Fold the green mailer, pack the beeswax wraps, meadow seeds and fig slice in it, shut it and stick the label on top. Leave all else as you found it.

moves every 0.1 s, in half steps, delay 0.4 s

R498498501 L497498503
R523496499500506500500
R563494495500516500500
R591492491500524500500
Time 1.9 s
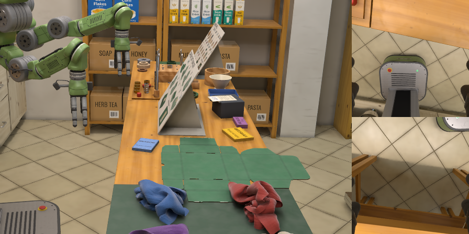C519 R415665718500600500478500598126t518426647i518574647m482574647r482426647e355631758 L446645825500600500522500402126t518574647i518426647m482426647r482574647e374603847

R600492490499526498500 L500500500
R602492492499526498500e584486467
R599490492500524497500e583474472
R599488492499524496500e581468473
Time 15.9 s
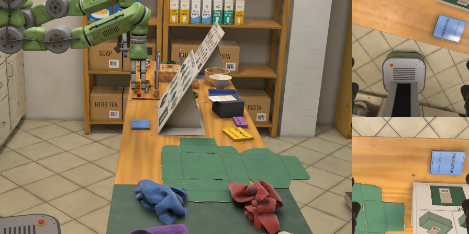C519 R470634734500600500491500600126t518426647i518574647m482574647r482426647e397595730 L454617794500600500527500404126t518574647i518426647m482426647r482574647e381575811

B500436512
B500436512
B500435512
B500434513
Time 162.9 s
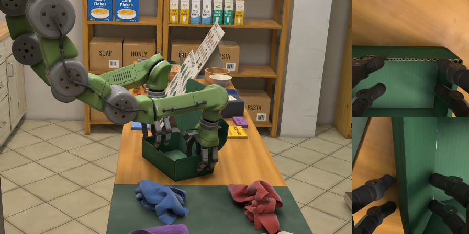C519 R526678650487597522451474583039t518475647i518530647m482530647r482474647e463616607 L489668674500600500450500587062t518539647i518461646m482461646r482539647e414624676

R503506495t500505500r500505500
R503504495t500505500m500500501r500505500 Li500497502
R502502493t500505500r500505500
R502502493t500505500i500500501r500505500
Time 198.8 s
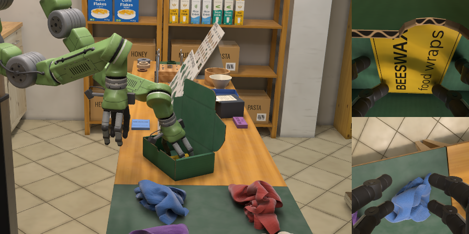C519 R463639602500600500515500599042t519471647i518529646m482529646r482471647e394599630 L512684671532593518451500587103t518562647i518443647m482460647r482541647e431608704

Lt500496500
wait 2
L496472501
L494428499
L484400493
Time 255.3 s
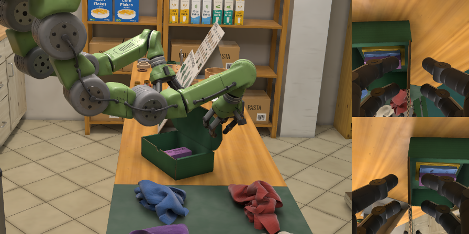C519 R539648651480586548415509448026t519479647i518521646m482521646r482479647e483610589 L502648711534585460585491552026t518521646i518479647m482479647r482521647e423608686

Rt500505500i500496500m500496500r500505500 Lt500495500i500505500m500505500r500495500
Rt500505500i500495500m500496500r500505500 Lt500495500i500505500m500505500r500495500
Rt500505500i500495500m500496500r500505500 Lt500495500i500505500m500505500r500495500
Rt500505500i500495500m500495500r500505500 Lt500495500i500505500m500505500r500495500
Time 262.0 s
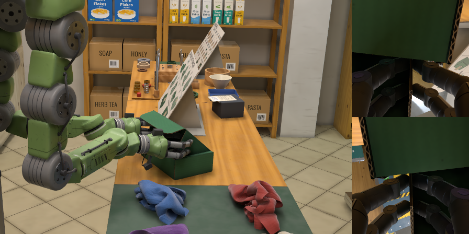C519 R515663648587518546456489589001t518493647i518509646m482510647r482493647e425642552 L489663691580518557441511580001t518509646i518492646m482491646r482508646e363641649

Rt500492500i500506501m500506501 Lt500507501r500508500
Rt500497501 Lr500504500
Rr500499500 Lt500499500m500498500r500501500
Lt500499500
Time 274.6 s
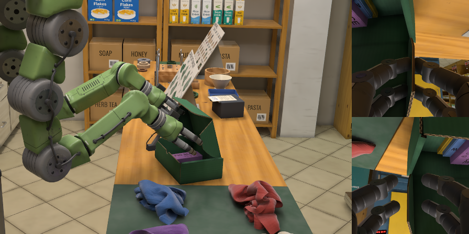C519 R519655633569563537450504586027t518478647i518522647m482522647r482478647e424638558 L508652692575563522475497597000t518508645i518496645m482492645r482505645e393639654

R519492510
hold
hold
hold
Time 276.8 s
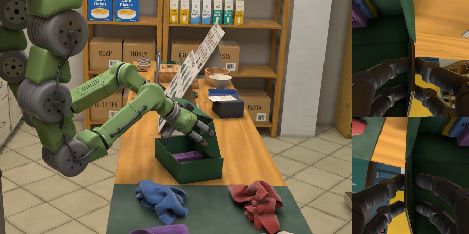C519 R529652639569563537450504586008t518489647i518513647m482512647r482486647e433639567 L508652692575563522475497597000t518508645i518496645m482492645r482505645e393639654

Ri500498499m500497499r500502499
Rt500513495i500483491m500480490r500517491
Rt500524487i500470479m500466478r500532478
Rt500530481i500463470m500458467r500540468
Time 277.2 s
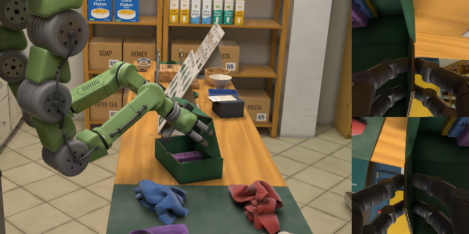C519 R529652639569563537450504586003t518487647i518507647m482509647r482491647e433639567 L508652692575563522475497597000t518508645i518496645m482492645r482505645e393639654

Rt500528482i500464472m500459469r500540470
Rm500460469
Rr500539471
hold
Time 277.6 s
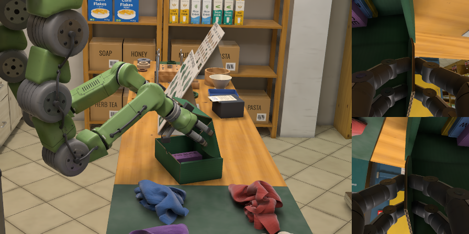C519 R529652639569563537450504586000t518491645i518503645m482506646r482494645e433639567 L508652692575563522475497597000t518508645i518496645m482492645r482505645e393639654

R497498500502502499500 L499498498500498500500
R495498504503510500500 L499498496499494498500
R492498509504518502500 L501498489497488497500
R492496512507524502500 L503498487495480497500
R492498512510528502500 L503498487493476498500
R492500512508528501500 L501498486493474495500
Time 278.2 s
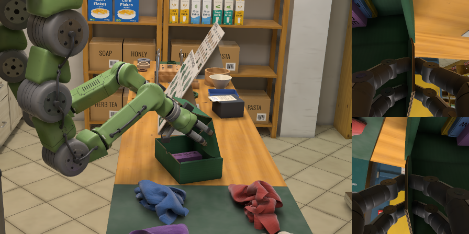C519 R529652639569562536451504587000t518491645i518503644m482506646r482494645e433639567 L508652692575563522474497597000t518508645i518496645m482492645r482505645e393639654

R492500512508526501500 L501500486495474494500
R489504506509520495500 L497504487498480488500
R486508501510512487500 L491510486502488483500
R481514495511506478500 L486514489505494478500
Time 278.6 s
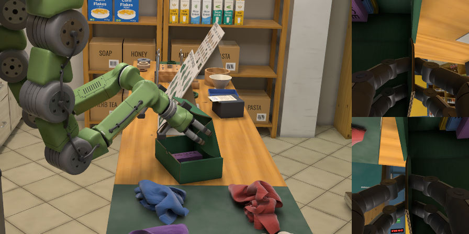C519 R528652641574562527467499594000t518491645i518503644m482506646r482493645e434639569 L509652690572562531460501592000t518508645i518495645m482493645r482505645e393639653

R478516492510502474500 L481518490510498474500
R478520492511500473500 L480520491511500473500
R482522494511498473500 L481522492511500473500
R485524494510496471500 L482524494513502471500
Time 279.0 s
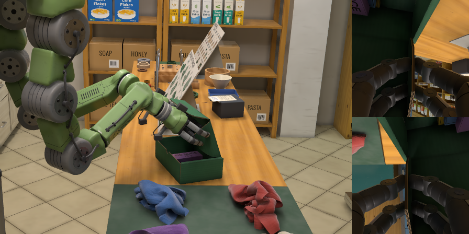C519 R527653642580556521479494598000t518491645i518503644m482505646r482493645e434639569 L508653688573556539449506586000t518508645i518495645m482493645r482505645e391640652

R485524494509496472500 L485524494514504473500
R485522494507496474500 L485522494514504476500
R487520493507496474500 L486520496514504476500
R489520493505494475500 L487522497515506477500
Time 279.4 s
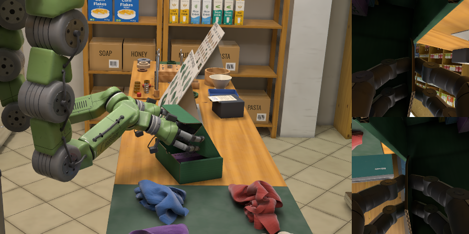C519 R523657640590535525477491597000t518491645i518503644m482506646r482493645e428641559 L505657687583536544450510586000t518508645i518496645m482493645r482505645e377641650

R492520494504494476500 L490520498513508481500
R493512495502496483500 L495512497508506488500
L497504497
L499500498502500499500
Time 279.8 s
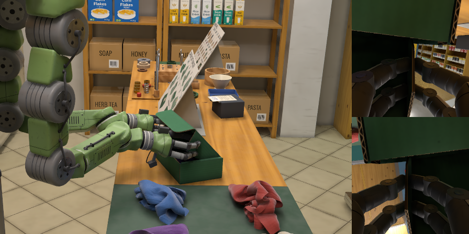C519 R521661639594520528473490596000t518491645i518503644m482505646r482493645e426641555 L502661686588519544454509588000t518507645i518495645m482493645r482505645e372641649

L499498498
hold
Rt500521488i500472481m500468479r500532479
Rt500507497i500489495m500488495r500512495
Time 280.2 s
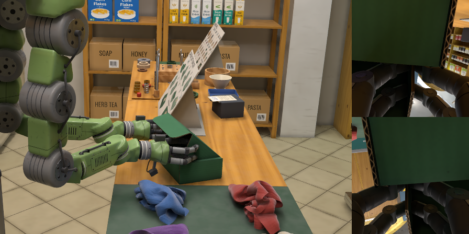C519 R520663639595511531470492595000t518491645i518503644m482505646r482493646e425641553 L502663686590511542457508590000t518507645i518495645m482493645r482505645e370642649

Rt500499500i500500501m500501500r500500501 Li500536473r500462471
Rt500499500i500501500r500499500
Rt500499499i500502499m500502499r500499499
Rt500499499i500502499m500502499
Rt500495500i500508500m500507500r500494499
Rt500493501i500510502m500509501r500492500 L499498498
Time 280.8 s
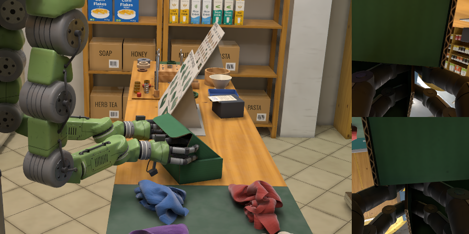C519 R520663639595511531470492595000t518489646i518504645m482506646r482491647e425641553 L502663686590511542457508590000t518507645i518495645m482493645r482505645e370642649

Rt500492501i500509502m500508501r500492500
Ri500506502r500496501
Rt500500501r500499500
Rt500503500i500502500m500501500
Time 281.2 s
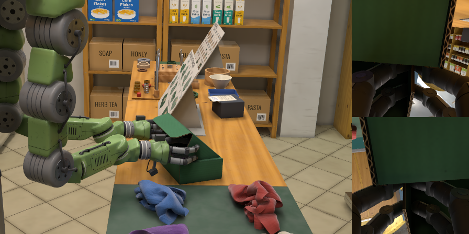C519 R520663639595511531470492595006t518486645i518507644m482509645r482488646e425641553 L502663686590511542457508590000t518507645i518495645m482493645r482505645e370642649

R495500497t500504500r500501500
R476500489
R453500477
R439498467498498501500
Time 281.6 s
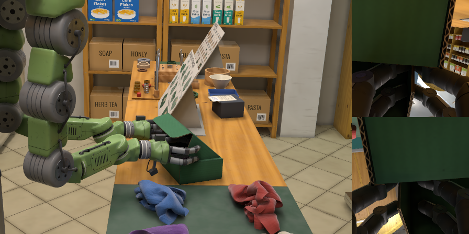C519 R520663639595511531470492595022t518478647i518516647m482517646r482481647e425641553 L502663686590511542457508590000t518507645i518495645m482493645r482505645e370642649

R439494457496496501500
R454484437488492507500
R470468422480490516500
R489444439478492530500 Lm500539470
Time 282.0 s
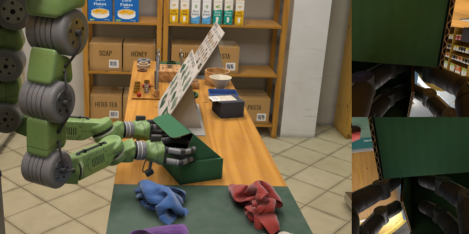C519 R515663637595511531470492595019t518482647i518517646m482517646r482482647e424640549 L502663686590511542457508590000t518507645i518495645m482493645r482505645e370642649

R503426469480496542500
R512418496479500548500e490490552
R513420516476500553500e529498595
R515426531476498559500e565496630
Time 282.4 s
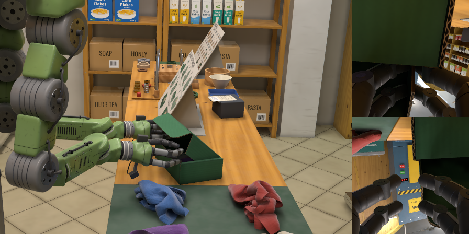C519 R505659623591523534465499594019t518482647i518517646m482517646r482482647e415633532 L502663686590511542457508590000t518507645i518495645m482493645r482505645e370642649

R514444553476498563500
R514462571473498566500
R513478585473500566500
R511488589475502561500
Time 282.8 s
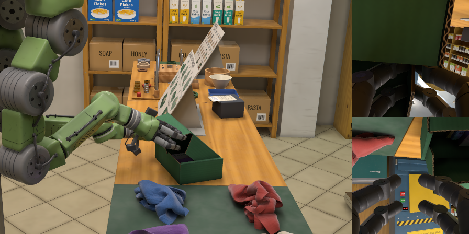C519 R507645621579553530465500594019t518482647i518517646m482517646r482482647e415632541 L502663686590511542457508590000t518507645i518495645m482493645r482505645e370641649

R504498584481500549500
R495506576488500533500
R487514567495500517500
R485520558
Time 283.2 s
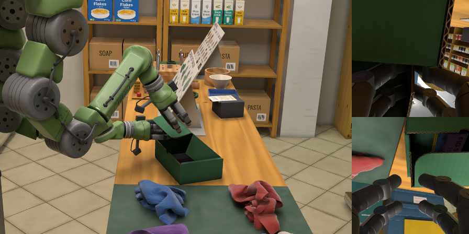C519 R509638634547587518463501593019t518482647i518517646m482517646r482482647e438625573 L502663686590512542457508590000t518507645i518495645m482493645r482505645e370641649

R487524541
R492528522
R496522508
R498510501
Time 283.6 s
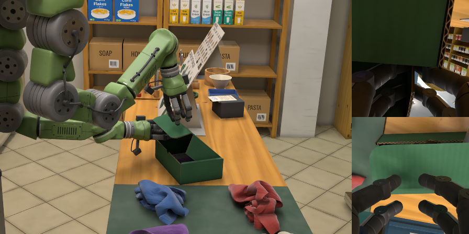C519 R509640651523597509463500593019t518482647i518517646m482517646r482482647e452614591 L502663686590512542457508590000t518507645i518495645m482493645r482505645e370641649

hold
R497502497
hold
Rt500499500i500501500 Lt500486492i500520489m500522487r500479488
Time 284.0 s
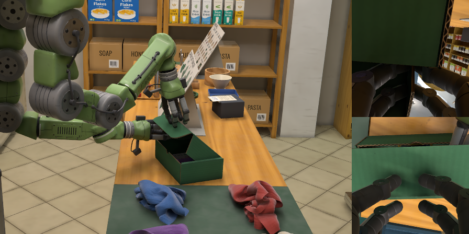C519 R507645657522597509463500593019t518482647i518517646m482517646r482482647e452616595 L502663686590511542457508590000t518507645i518495645m482493645r482505645e370641649

Ri500501501 Lt500499500i500501500m500501500r500499500
Lt500501500i500499500m500499500r500501500
Lt500501500i500499500m500499500r500501500
Lt500501499i500498499m500499499r500501499
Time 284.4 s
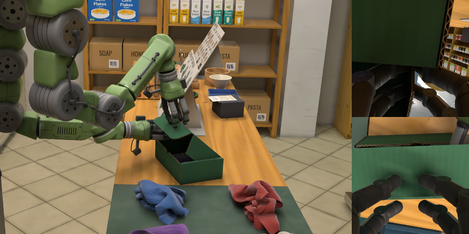C519 R507645657523597509463500593018t518483646i518517646m482517646r482482647e452617594 L502663686590511542457508590000t518507645i518495645m482493645r482505645e370641649

Lt500501499i500498499m500499499r500502499
Lt500507500i500490501m500493500r500510500
Lt500508501m500493501r500510501
Ri500502500 Lt500506501i500492501
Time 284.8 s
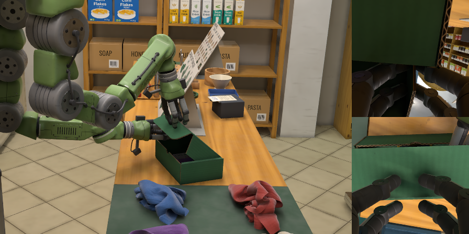C519 R507645657523597509463500593019t518482646i518517647m482517646r482482647e452617594 L502663686590511542457508590001t518511646i518494646m482490646r482507646e370641649

Lt500501501
hold
hold
Ri500502501 L488498494500500503500m500499501
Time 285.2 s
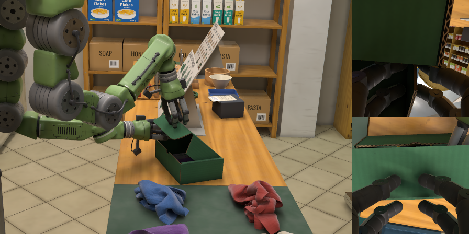C519 R507645657523597509463500593019t518482646i518517647m482517646r482482647e452617594 L502663686590511542457508590015t518517646i518487646m482485645r482515646e370641649

L470498488498500507500
L452498482496500508500
L444498481496500508500
L436496491500496510500
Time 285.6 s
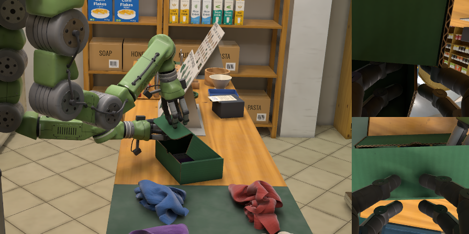C519 R507645657523597509463500593020t518482646i518518646m482517646r482482647e452617594 L502663686590511542457508590020t518518647i518483646m482483646r482518646e370641649

L426490511506490513500
Ri500501501 L432480527512492521500
L456468531516500529500
L476458527518506532500
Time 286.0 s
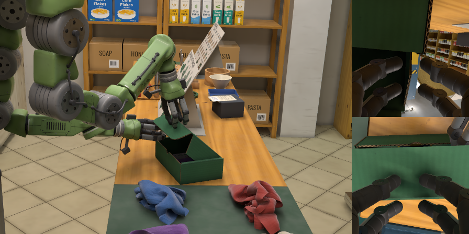C519 R507645657523597509463500593020t518482646i518518647m482517646r482482647e452617594 L492663683589518542456507590020t518518647i518483646m482482647r482518646e362640648

L489454527518510535500
L511454532507508543500
L535452533495504553500
Ri500501500 L553454534481500556500
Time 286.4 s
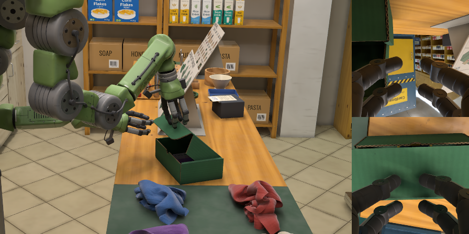C519 R507645657523597509463500593020t518482646i518518647m482517646r482482647e452617594 L479658689583530546455489589020t518518647i518483646m482482647r482518646e352636644

L562462535473494556500
L572466534467490555500
Ri500501500 L583468536464486557500
L594472530463486556500
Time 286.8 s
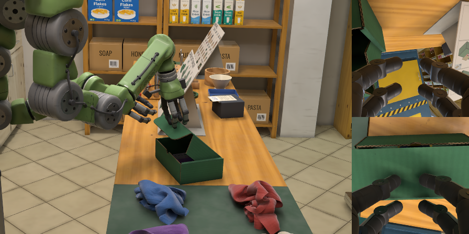C519 R507645657523597509463500593020t518482646i518518647m482517646r482482647e452617594 L483650695573553543464477590020t518518647i518483646m482482647r482518646e363638645

L602490508469490544500
L605512489472494533500
L603524478476496525500
L598526477478498520500
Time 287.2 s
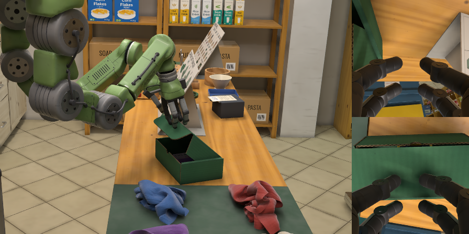C519 R507645657523597509463500593020t518482646i518518647m482517646r482482647e452617594 L501645703538588528465486592020t518518647i518483646m482482647r482518646e415629662

L587526481481498518500
L579522482484498515500
L558516486488498510500
L528508490
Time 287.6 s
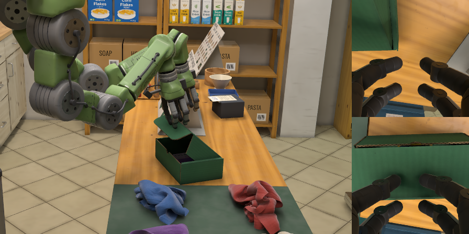C519 R507645657523597509463500593020t518482646i518518647m482517646r482482647e452617594 L520648700520597514464494593020t518518647i518483646m482482647r482518646e435616668

hold
hold
Ri500499500
hold
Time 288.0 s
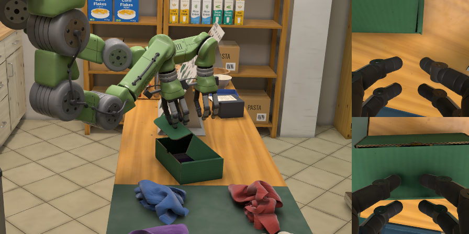C519 R507645657522597509463500593020t518482646i518519647m482517646r482482647e452617594 L535652697508600503463500593020t518518647i518483646m482482647r482518646e455593672

hold
L497502500
hold
hold
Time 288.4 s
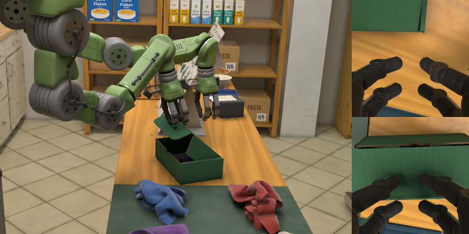C519 R507645657523597509463500593020t518482646i518518647m482517646r482482647e452617594 L534652697509599504463500593020t518518647i518483646m482482647r482518646e454594672

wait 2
R497500500 L493498501 B501502497
R496500501500498500500 L490498503500498500500 B501505493
R494500502500494500500 L485498507500494500500 B502508489
R491500505499494498500 L482500510500494500500 B503510487
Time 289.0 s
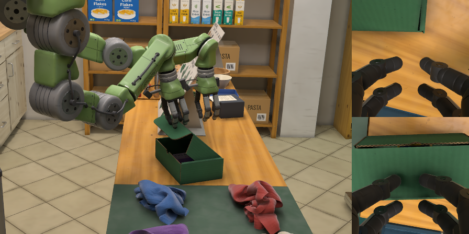C519 R507645657523597509463500593020t518482646i518518647m482517646r482482647e452617594 L535653697509599504463500593020t518518647i518483646m482482647r482518646e454594672

R488500504499492498500 L478498510500494500500 B504512484
R488500504500492500500 L476500512500492500500 B504514482
R490500503500492500500i500501501 L478498510500492500500 B504515480
R487500503500492500500 L476498509500492500500 B504515480
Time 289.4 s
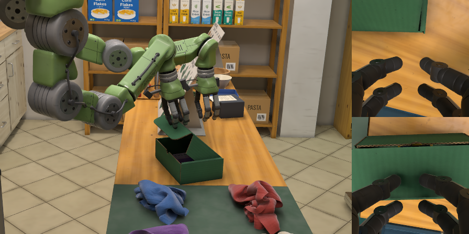C519 R507645657522597509463500593020t518482646i518518647m482517646r482482647e451617595 L534653697509599504463500593020t518518647i518483646m482482647r482518646e454596673

R488500502500492500500t500501500 L478498510500492500500 B504514481
R490500500500492500500i500502501 L476500509498492501500 B504513482
R491498502500494500500 L481498508500494500500 B504512484
R493500501500496500500 L484498505500494500500 B503510486
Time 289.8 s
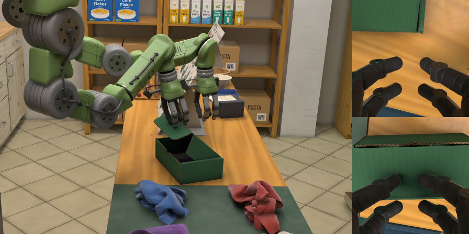C519 R507645657523597509463500593019t518482646i518517646m482517646r482482647e448617597 L534653697510599504463500593020t518518647i518483646m482482647r482518646e453601676

R494500499500496500500 L488498504 B502508490
Ri500502500 L491498502501498502500 B501505493
hold
R499498498i500502500
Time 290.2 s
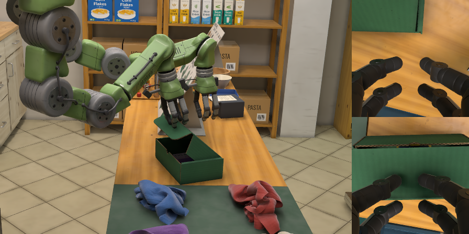C519 R507645658523597509463500593018t518483646i518517647m482517646r482482647e446617599 L534653698510599503463501593020t518518647i518483646m482482647r482518646e453604679

hold
hold
R497500500
hold
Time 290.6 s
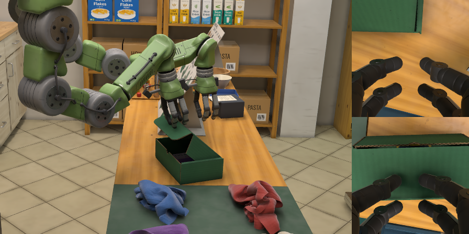C519 R507645658523597509463500593019t518483646i518518647m482517646r482482647e446617600 L534653698509600504463500593020t518518647i518483646m482482647r482518646e453605680

hold
hold
hold
L503512482499500498500t500505500i500494501m500495500r500505501
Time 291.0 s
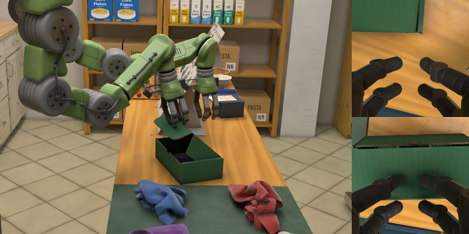C519 R507645657523597509463500593020t518483646i518519647m482517646r482482647e446617600 L534653697509600504463500593020t518518647i518483646m482482647r482518646e453604680

R500500497 L508526465t500510500i500489501m500490500r500511501
Ri500500501 L509534457499500498500t500515500i500484500m500485500r500515500
R502500496 L510534458497500497500t500517500i500482500m500483500r500517500
R502500496 L506538467t500517500i500482500m500482500r500518500
R502500496i500499500 L501542476t500517500i500482500m500481500r500519500
